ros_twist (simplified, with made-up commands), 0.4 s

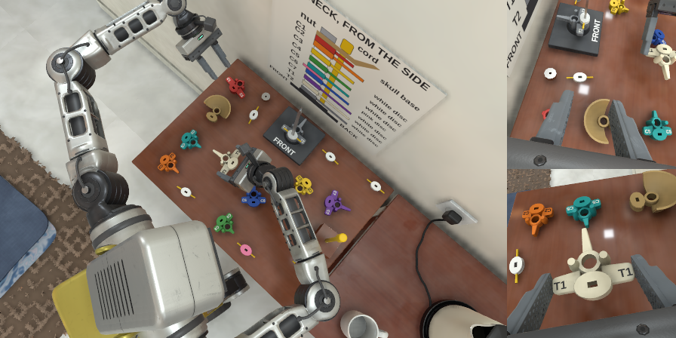R 345 191 86, -30 66 -69, 91 41 0, 85. L 443 409 187, 19 -66 -73, -96 -27 0, 40. Base. Camera 263 -67 1117, 12 19 -97, 86 -52 0

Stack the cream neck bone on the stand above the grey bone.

right_twist: {linear: {x: 0.095, y: -0.011, z: 0.123}, angular: {x: -0.01, y: 0.00, z: -0.71}}
right_gripper: {position: 0.071}
left_twist: {linear: {x: 0.000, y: 0.000, z: 0.000}, angular: {x: 0.00, y: 0.00, z: 0.00}}
left_gripper: {position: 0.040}
cmd_vel: {linear: {x: 0.000, y: 0.000}, angular: {z: 0.000}}
